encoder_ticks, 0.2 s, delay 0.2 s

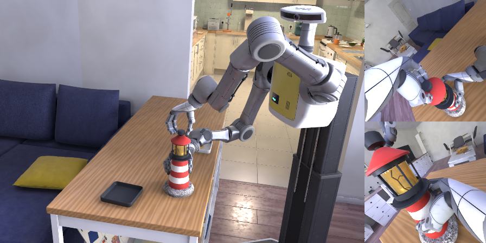R joints 5 14 -18 100 -142 35 -132, 575 -2 99, 22 86 -47, 97 -25 0, 72, tips 11 6 134, 25 92 135, 6 95 135, -11 95 131. L joints 116 44 -129 122 32 -26 102, 574 0 280, 0 1 -100, -75 66 1, 40, tips 14 -22 134, 25 -79 135, 6 -79 135, -11 -80 131. Torso joints 850. Base. Camera 935 1278 829, -25 -90 -36, -97 26 4
2105,2212,1847,3188,438,2444,545,72,11,6,134,25,92,135,6,95,135,-11,95,131,3367,2543,580,3438,2413,1748,3207,40,14,-22,134,25,-79,135,6,-79,135,-11,-80,131,850,0,0,2048

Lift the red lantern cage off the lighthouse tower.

2105,2211,1848,3189,436,2444,545,56,13,44,128,24,70,133,6,84,134,-10,89,131,3372,2507,488,3218,2246,2307,2909,40,14,-22,134,25,-79,136,6,-79,135,-11,-80,131,850,0,0,2048
